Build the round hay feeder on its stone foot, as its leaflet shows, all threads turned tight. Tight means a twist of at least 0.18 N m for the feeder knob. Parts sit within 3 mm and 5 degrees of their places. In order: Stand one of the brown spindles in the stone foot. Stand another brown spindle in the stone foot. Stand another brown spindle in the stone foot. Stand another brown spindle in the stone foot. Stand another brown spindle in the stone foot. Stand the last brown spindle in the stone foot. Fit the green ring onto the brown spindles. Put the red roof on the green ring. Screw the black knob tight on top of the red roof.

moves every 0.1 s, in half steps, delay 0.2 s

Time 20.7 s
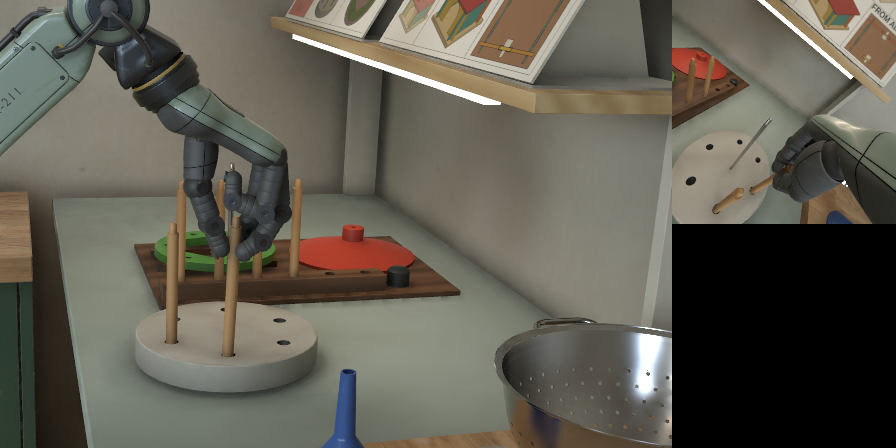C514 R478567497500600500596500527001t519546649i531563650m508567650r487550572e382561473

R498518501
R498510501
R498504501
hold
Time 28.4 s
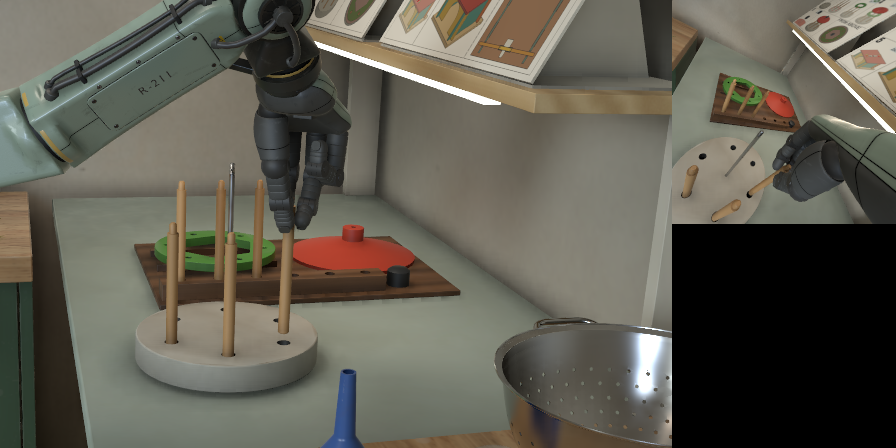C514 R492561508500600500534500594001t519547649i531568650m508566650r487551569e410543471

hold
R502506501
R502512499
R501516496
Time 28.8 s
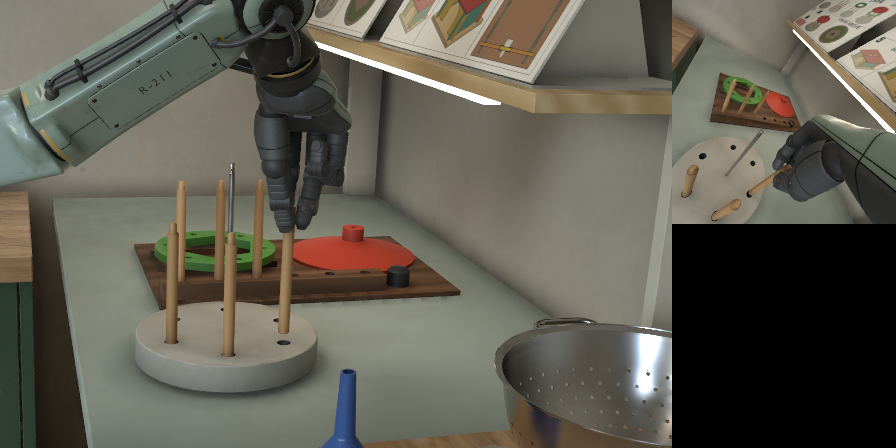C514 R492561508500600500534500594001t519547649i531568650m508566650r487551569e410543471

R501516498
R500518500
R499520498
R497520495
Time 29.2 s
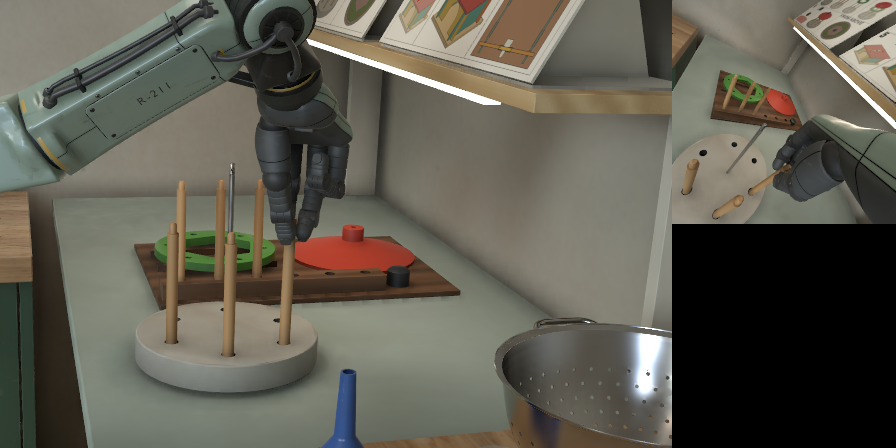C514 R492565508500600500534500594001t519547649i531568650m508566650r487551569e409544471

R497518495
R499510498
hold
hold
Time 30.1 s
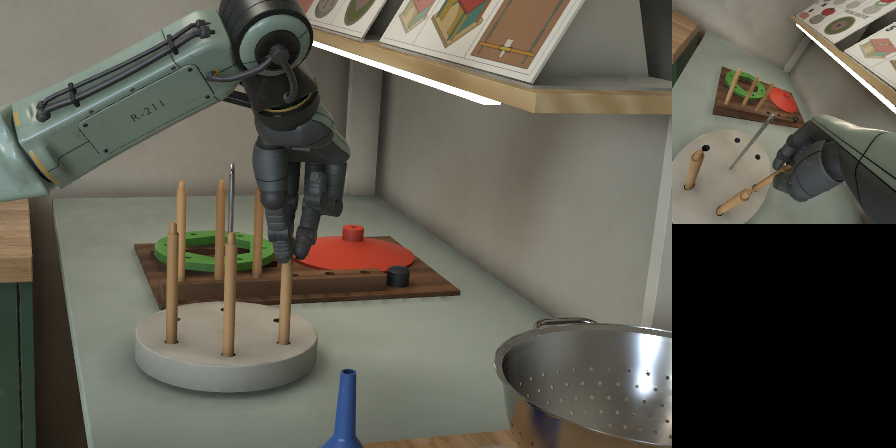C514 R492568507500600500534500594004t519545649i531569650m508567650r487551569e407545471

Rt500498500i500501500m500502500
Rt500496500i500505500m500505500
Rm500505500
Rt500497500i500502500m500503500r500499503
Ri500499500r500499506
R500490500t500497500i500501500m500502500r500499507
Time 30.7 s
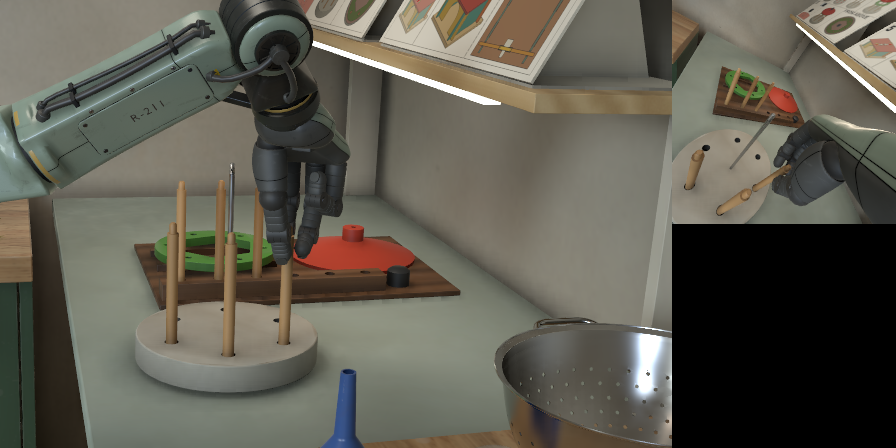C514 R492568507500600500534500594012t519541649i531573650m508572650r487550570e407545471

R500474500t501496500m500503500r500499506
R498458506i499502500r500499505
R496444513
R494450536
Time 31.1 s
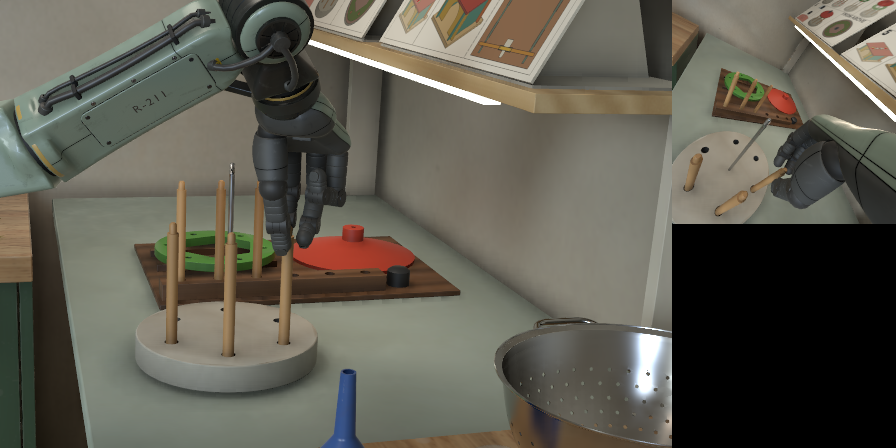C514 R492563507500600500534500594018t520537649i531574650m508575650r487549578e409544471

R489474568
R482496591
R480500605
R480500607
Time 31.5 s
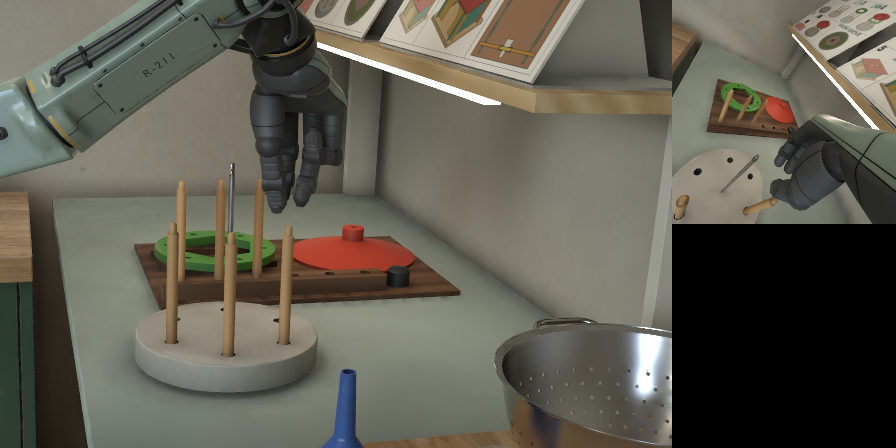C514 R489557520500600500534500594019t520537649i530575650m508575650r487548579e410542478

R480500607
R478500606
R480500607
R481502603
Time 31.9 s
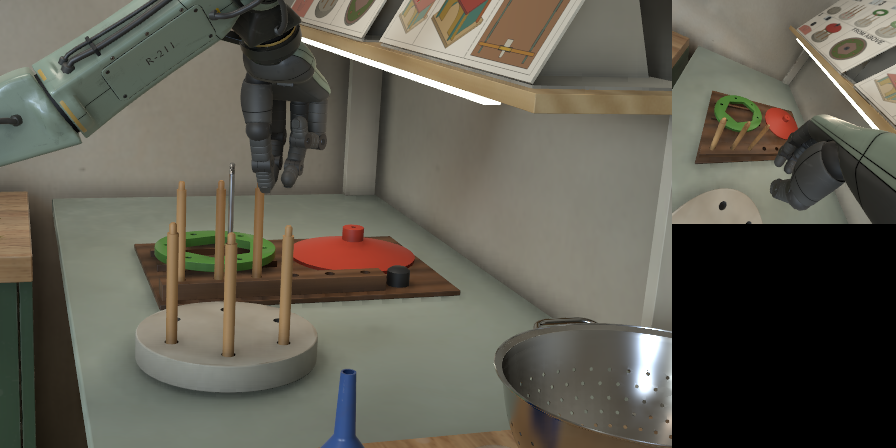C514 R485557544500600499534501594019t520537649i530575650m508575650r487548579e408541489

R480502596
R485506573
R492516541
R497518516
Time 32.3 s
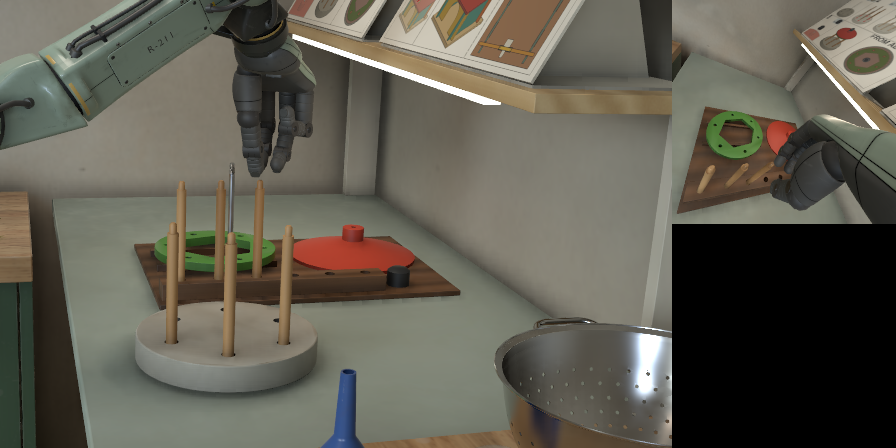C514 R481557565500600499534501594019t520537649i530575650m508575650r487548579e407538500

R499510504
hold
hold
hold
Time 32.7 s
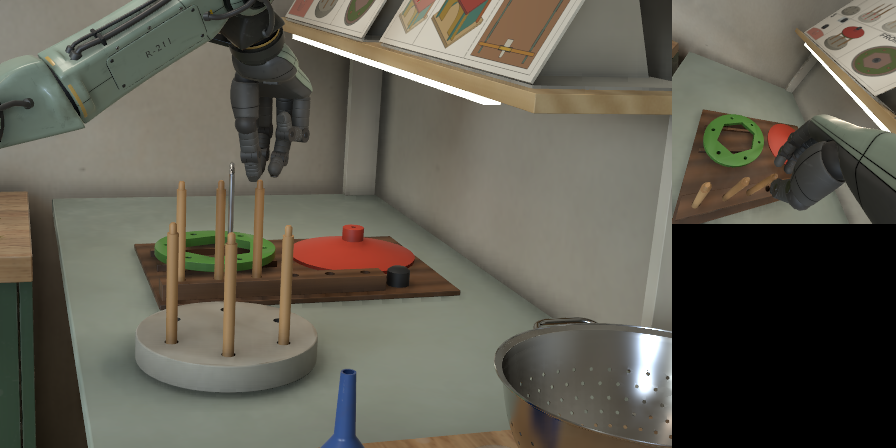C514 R481560567500600500534500594019t520537649i530575650m508575650r487548579e406539500

hold
R500510500
R500520500
R500532500
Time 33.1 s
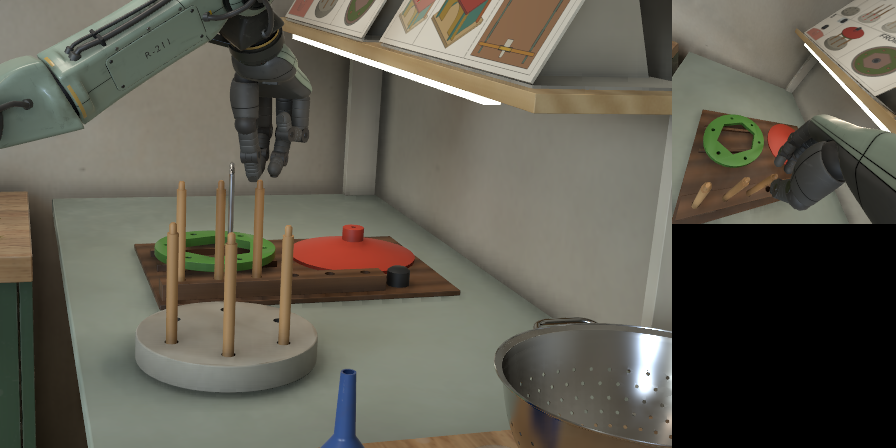C514 R481561567500600500534500594019t520537649i530575650m508575650r487548579e406539500

R500538500t500503500i500498500m500498500
R500534500t500506500i500495500m500495500
R498524499
Rt500505500i500495500m500495500
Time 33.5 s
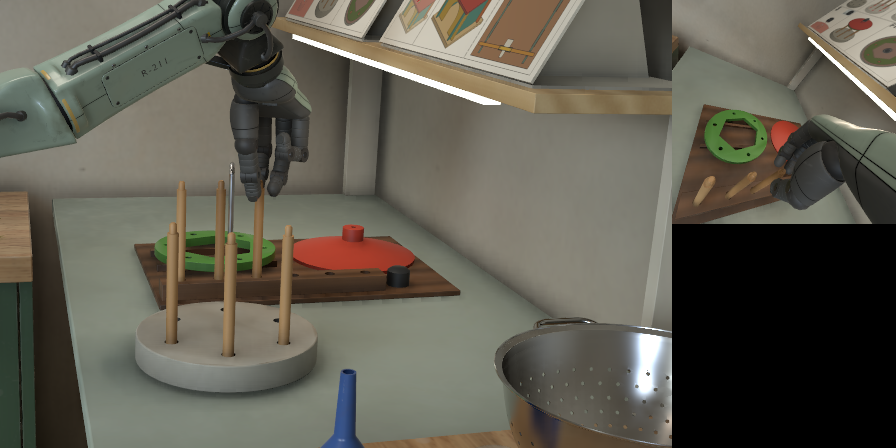C514 R481568567500600500534500594014t520539649i530573650m508573650r487548579e404541499

R500502500t500505500i500495500m500495500
Rt500505500i500495500m500495500
Rt499500500i500494500m500495500
Rt500503499i500498499m500499499
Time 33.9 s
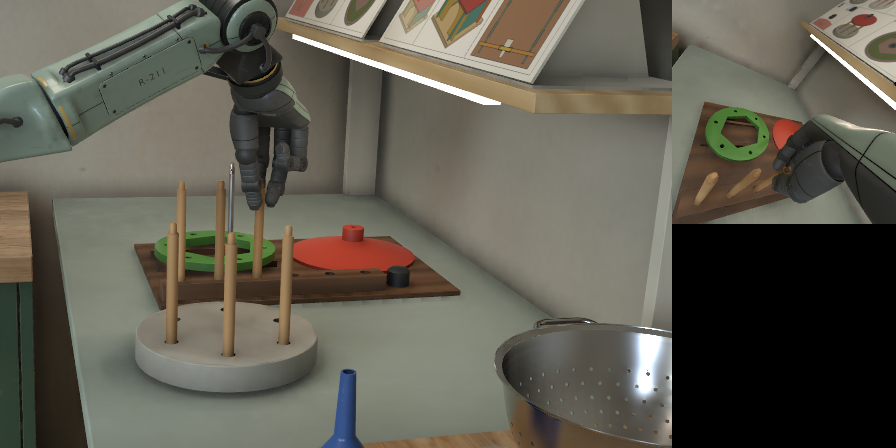C514 R481569567500600500534500594003t520545649i531567650m508567650r487548579e403542499

Rt500508497i499498498m500498498r500500497
R500498500t501509497r500500496
R500486500t501508498i499497499m500497499
R501470498r500500497
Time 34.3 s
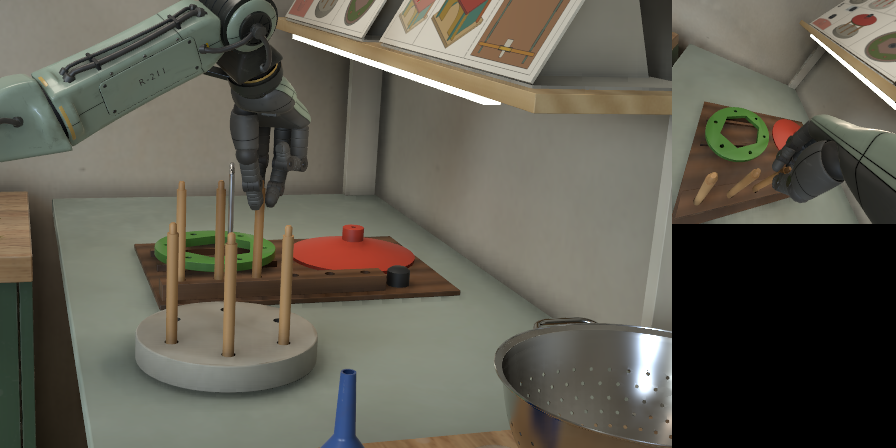C514 R481569567500600500534500594001t520546648i531567650m508567650r487549577e403542499

R502454494i499495499m500496499r500500497
R502446486r500500497
R509460461500498500500r500501497
R516480432
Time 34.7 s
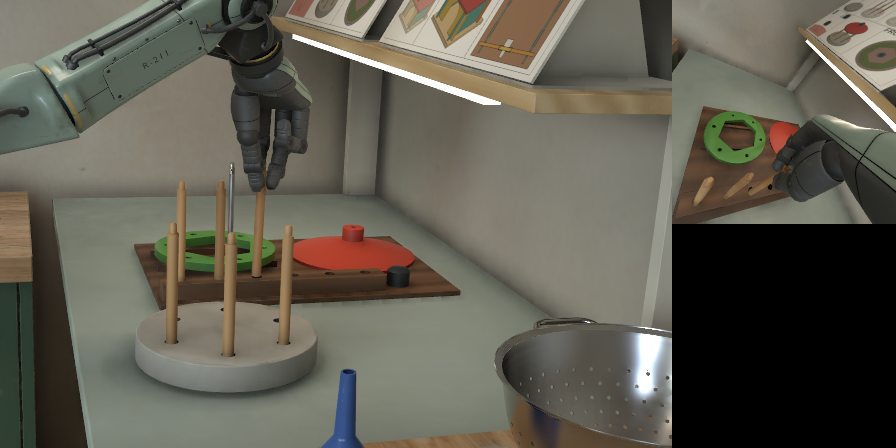C514 R481560565501600500534500594001t520546649i531566650m508566650r487549573e406539499

R521494412499496502500r500501498
R524498403
R523500400499496502500r499501498
R522500402
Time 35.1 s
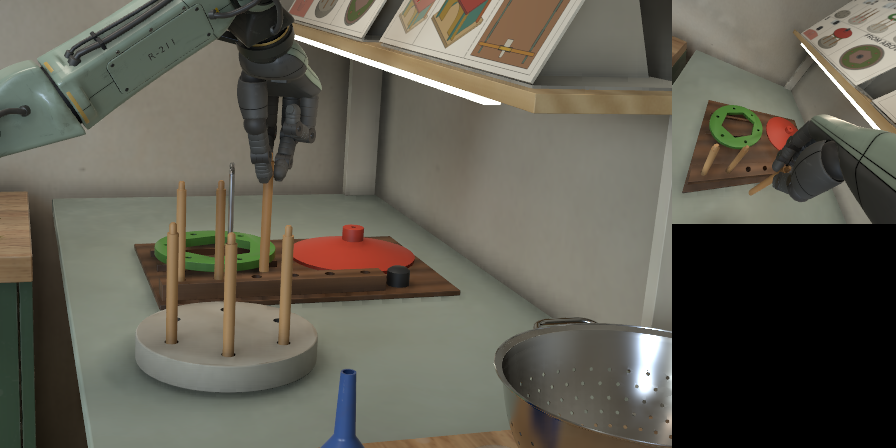C514 R485558548500600500532500595001t520546649i531566650m508566650r487550570e409540491

R519502412500498500500
R517504426500496500500
R512512451
R506516479
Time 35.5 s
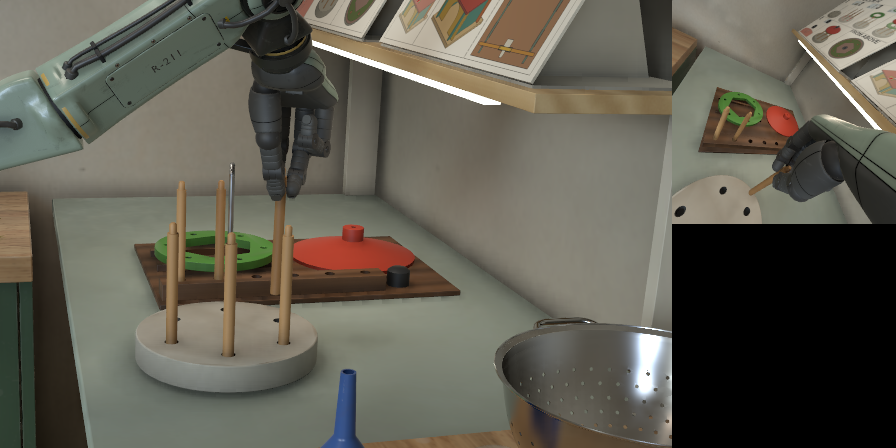C514 R489558528500600501530499595001t520546649i531566650m508566650r486551569e411541481

R501514496
hold
R500500500
hold
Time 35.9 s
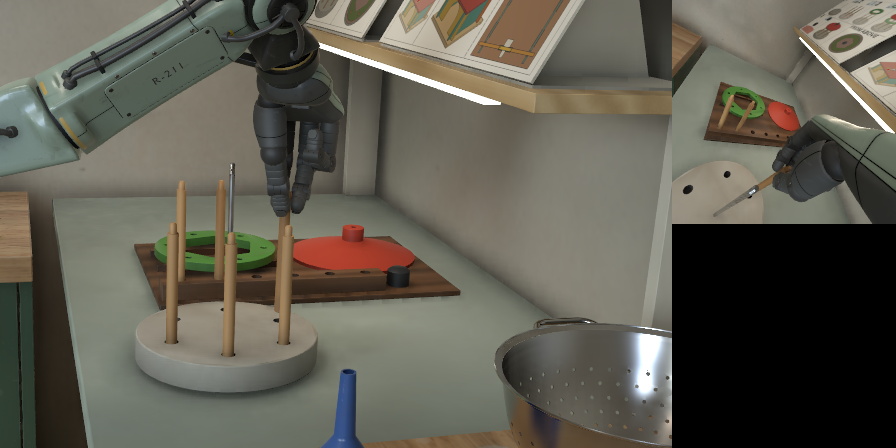C514 R490561525500600500529500596001t520546649i531566650m508566650r486551569e410542480

hold
hold
hold
R500506500
R503512497
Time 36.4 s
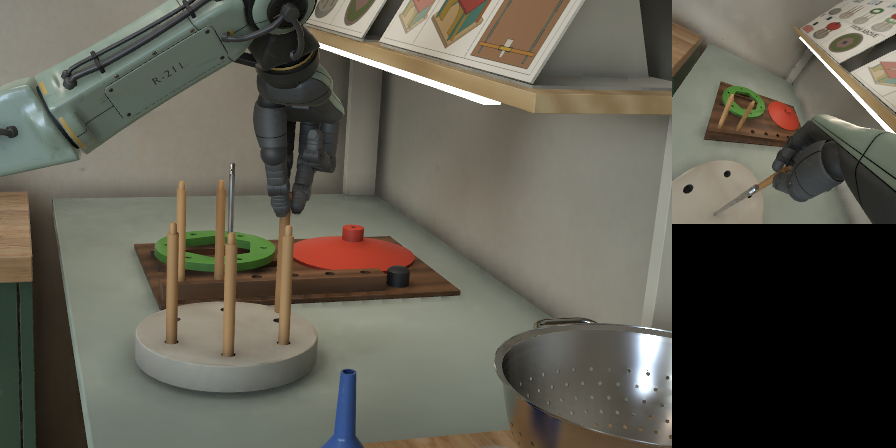C514 R490561525500600500529500596001t520546649i531566650m508566650r486551569e410541480

R503516497
R501516498
R498518499
R498518499
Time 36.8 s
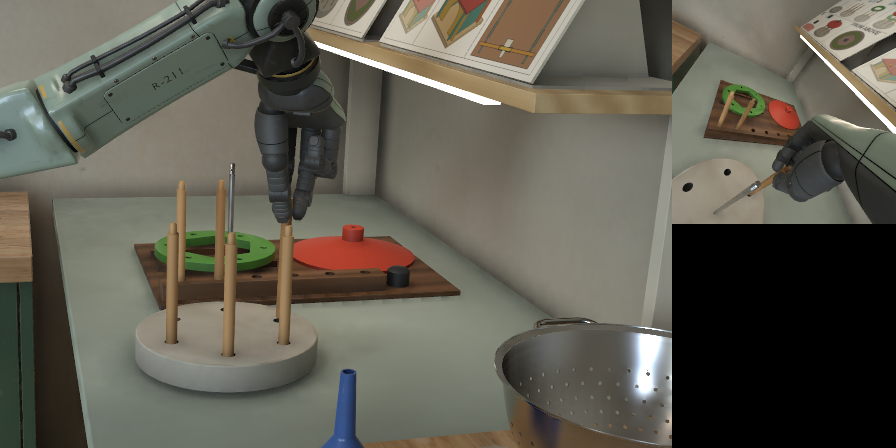C514 R491563525500600500529500596001t520546649i531566650m508566650r486551569e410542479

R497520497t502507498
R497518497
R499510498
hold
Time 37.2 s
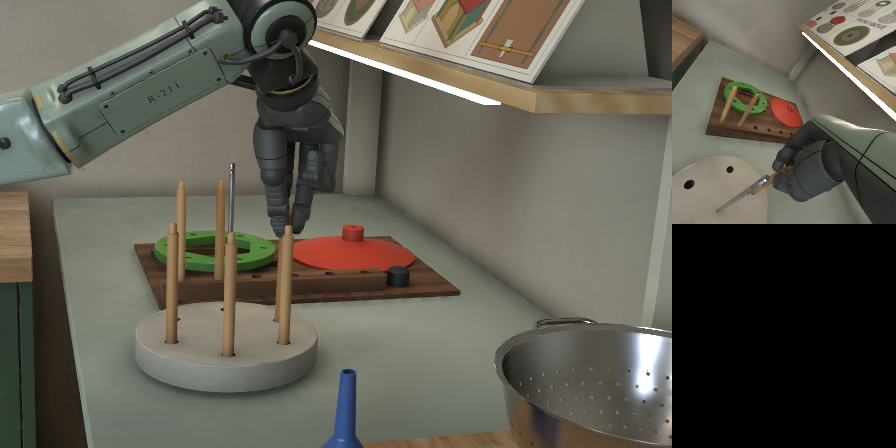C514 R490568524500600500529500596001t520546649i531566650m508566650r486551569e408544479

R500502500
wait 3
Rt501503499i500498499m500498499
Rt500499500i500499500m500499500
Ri500501500m500501500
hold
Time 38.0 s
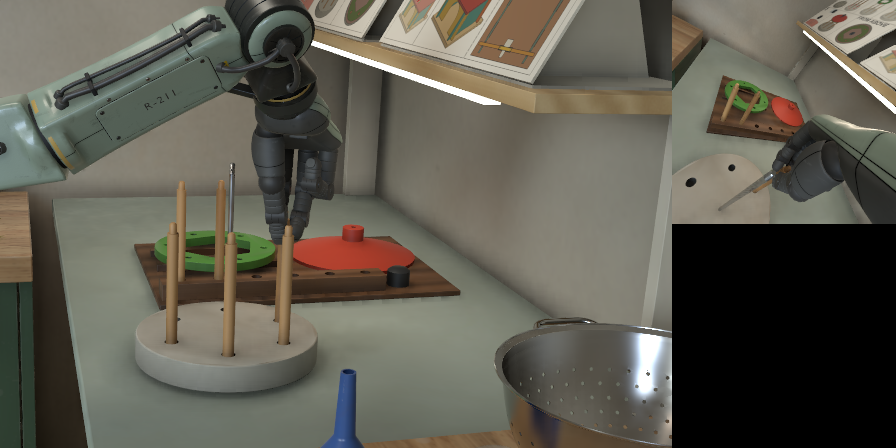C514 R490568524500600500529500596003t520544649i531566650m508566650r486551569e408544479

Rt500499500i500502500m500502500
R500500500m500502500
Rt500495500i499506500m500506500r500500501
Rm500506500r500499505
Rt500498500i500503500m500503500r501498507
Rr501498507
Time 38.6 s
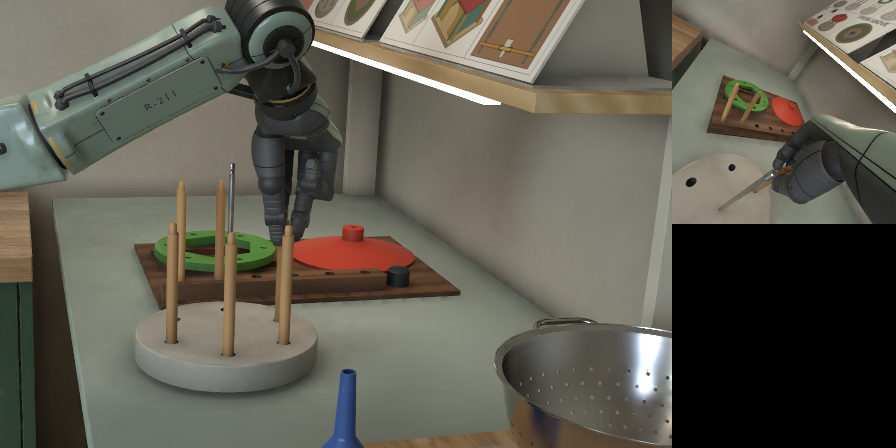C514 R490569524500600500529500596011t520541649i530571650m508571650r486551570e408544479

R500492500t500498500i501502500m500502500r500499505
R500476500r500500503
R499458504r500500502
R496444507
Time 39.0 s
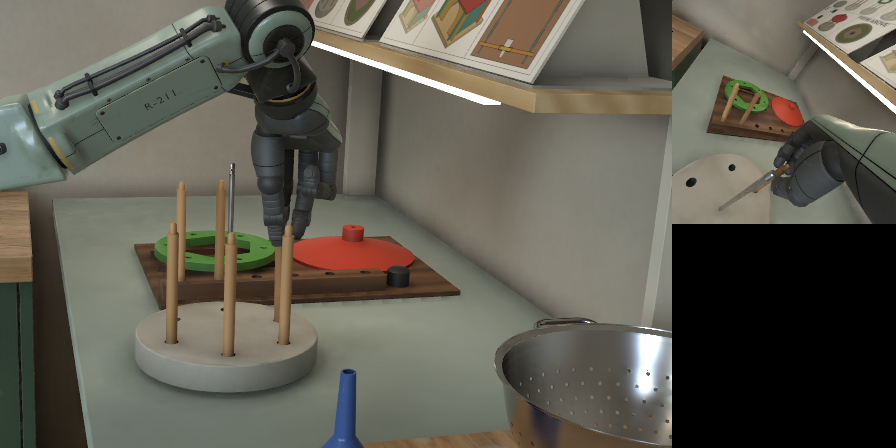C514 R490567524500600500529500596016t520539649i531574650m508574650r487548578e408543479

R485450525
R470472552500502500500
R460492574499504502500
R454500587499504502500
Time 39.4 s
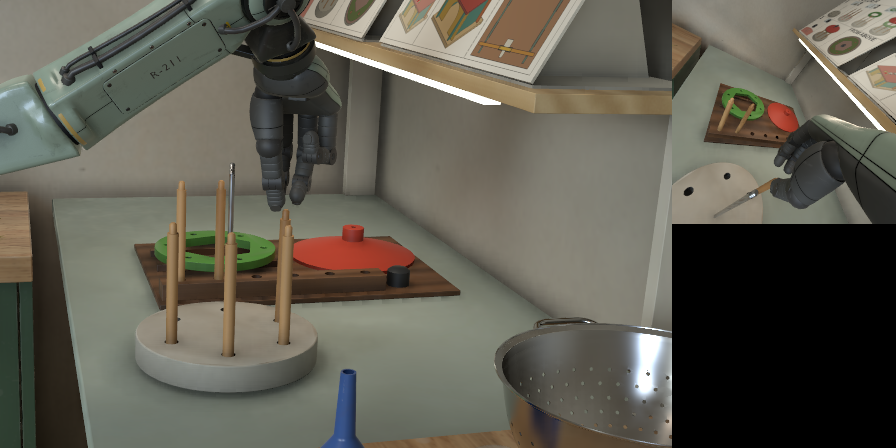C514 R488557528500600500530500596018t520538649i531575650m508575650r487548579e409542482

R451502590500504500500
R449502589
R450500586500502500500
R454502578500504500500
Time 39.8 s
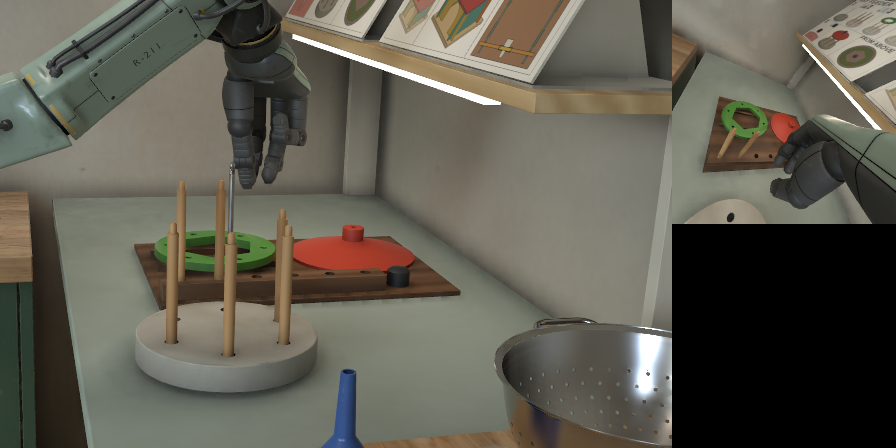C514 R477557547500600500532500595018t520538649i531575650m508575650r487548579e403544491

R466508561
R482518534
R494518513
hold
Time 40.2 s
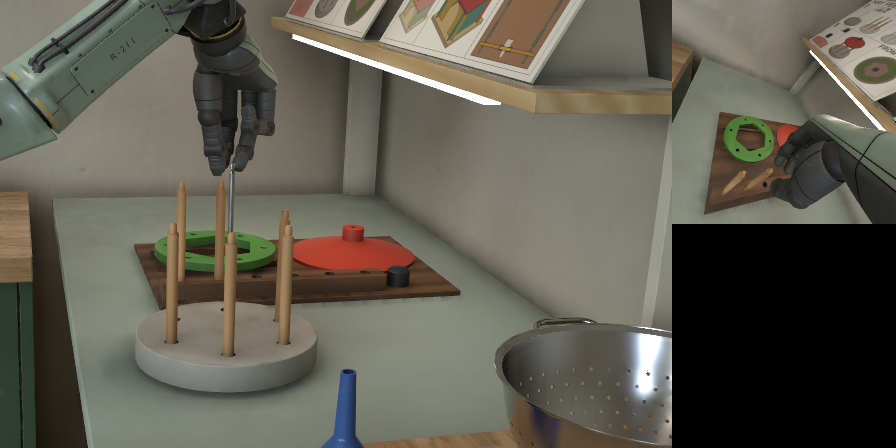C514 R469558563500600499534501594018t520538649i531575650m508575650r487548579e399546498

hold
R500500500
hold
hold
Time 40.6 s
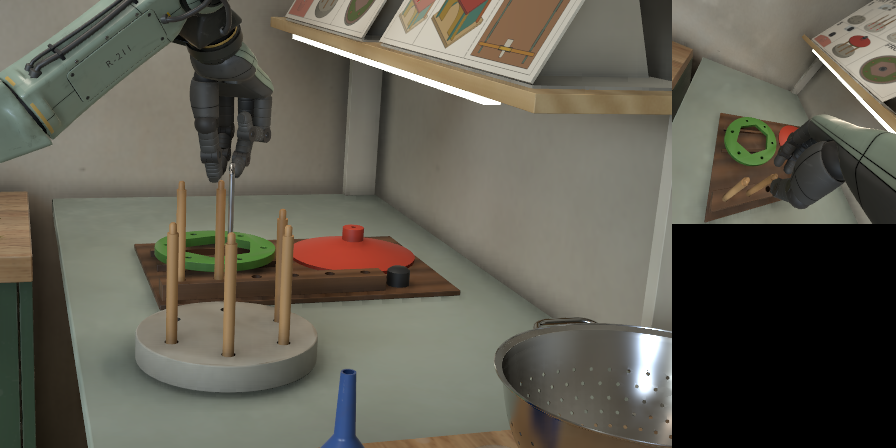C514 R469560563500600500534500594018t520538649i531575650m508575650r487548579e398546497

hold
hold
R498510499
R498520499
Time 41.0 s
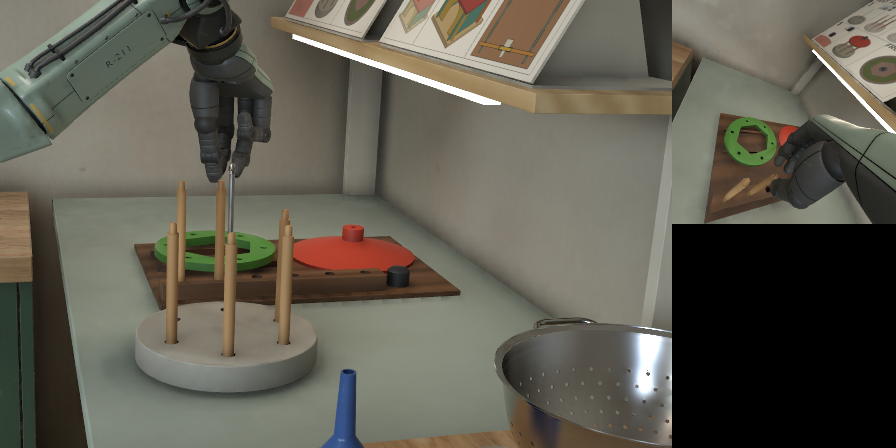C514 R469560563500600500534500594018t520538649i531575650m508575650r487548579e398546497

R500532500
R502538501t500503500i500497500m500498500
R500532500t500507500i500493500m500495500
R501522498m500495500
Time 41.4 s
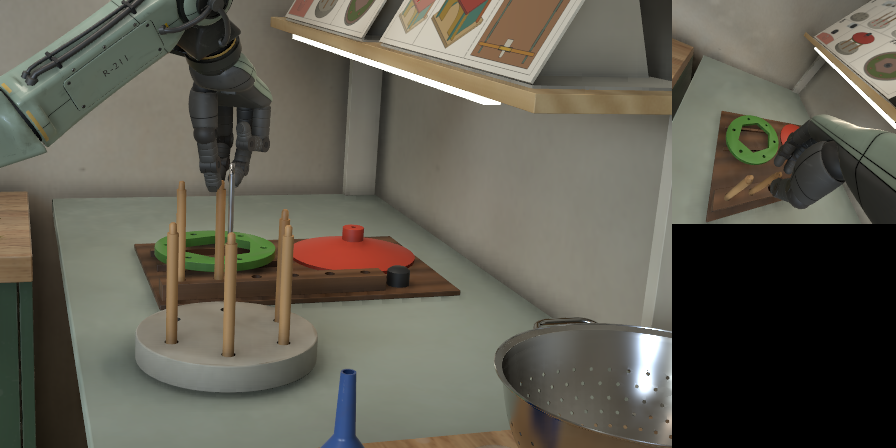C514 R469565563500600500534500594018t520538649i531575650m508575650r487548579e396548496

R500512500t500506500i499493500m500495500
Rt500506500i500493500m500495500
Rt500504500m500494500
Rt500504498i499497498m500499499
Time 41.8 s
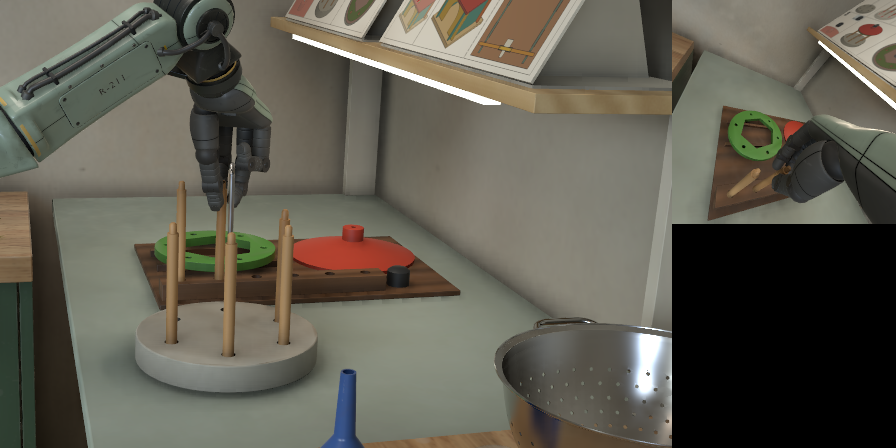C514 R469570563500600500534500594004t520545649i531567651m508569650r487548579e395549496

Rt500508497i499497498m499498498r500501497
Rr500500496
R500498500t501508498i499496499m500495498
R500486500m500495498r500500497
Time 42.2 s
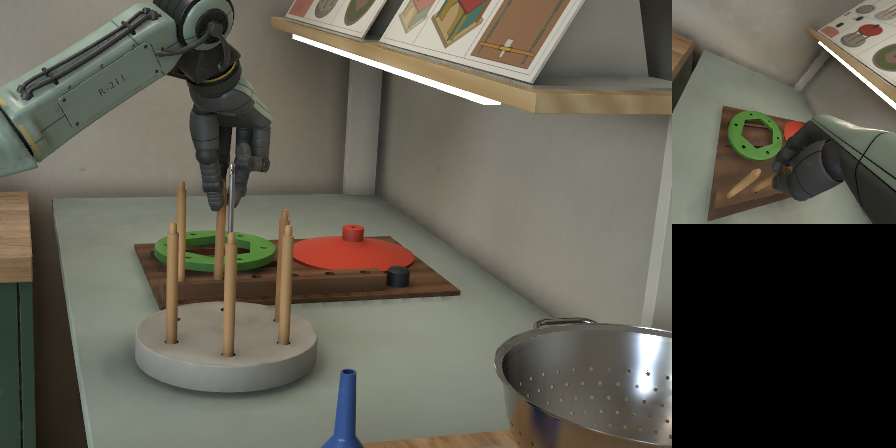C514 R469570563500600500534500594001t519546649i531565650m508568650r487549578e395549496

R499470498r500500497
R498452493
R498446487r500501497
R493460460500502500500
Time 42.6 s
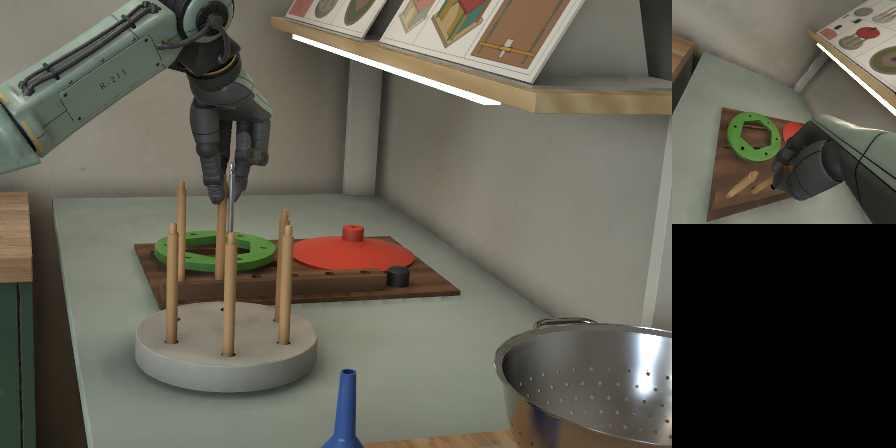C514 R468565563500600500534500594000t520547649i531564650m508568650r487549573e397548496

R488482434500504500500
R483494414r500501498
R480498403499502502500
R481500401499504502500
